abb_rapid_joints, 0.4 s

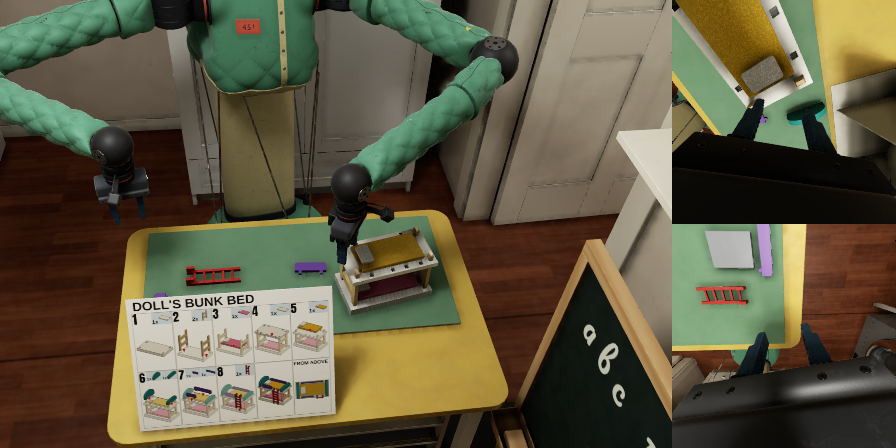R joints 79 74 -82 121 -94 89 43, 634 -417 229, 0 0 -100, 7 -100 0, 47. L joints 93 30 -101 94 -89 80 115, 820 61 196, -1 1 -100, 79 -61 -1, 54. Torso joints 710. Base. Camera 1832 -283 1360, -67 21 -71, 26 97 4
T_ROB_R: MoveAbsJ [79.0,73.8,-81.6,120.8,-94.1,89.5,42.5], vmax, fine, tool0;
T_ROB_R: g_MoveTo 46.6;
T_ROB_L: MoveAbsJ [92.9,30.3,-101.3,93.9,-88.5,80.5,115.4], vmax, fine, tool0;
T_ROB_L: g_MoveTo 54.1;
Set_torso [710.1];
Set_base [0.0,0.0,0.0];

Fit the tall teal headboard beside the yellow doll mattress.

T_ROB_R: MoveAbsJ [79.0,73.8,-81.6,120.8,-94.1,89.5,42.6], vmax, fine, tool0;
T_ROB_L: MoveAbsJ [89.8,23.4,-101.0,88.5,-90.2,78.8,84.6], vmax, fine, tool0;
T_ROB_L: g_MoveTo 49.8;
Set_base [-0.1,0.0,0.0];
